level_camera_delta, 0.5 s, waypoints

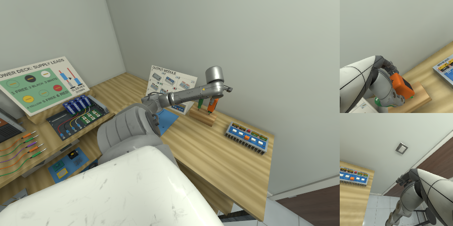R 471 255 106, 0 100 0, 89 0 46, 104, tips 9 -10 133, 25 112 135, 7 113 135, -11 113 131. L 287 458 577, 0 100 0, -60 0 -80, 63, tips 12 -11 134, 26 -91 136, 7 -90 135, -11 -44 72. Base. Head 63 45. Camera 660, 0 70 71, 100 0 0

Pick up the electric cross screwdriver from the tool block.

R500500500500500500500 L500502500500500500490t501495500i500505500m500505500r500500500 B500500500
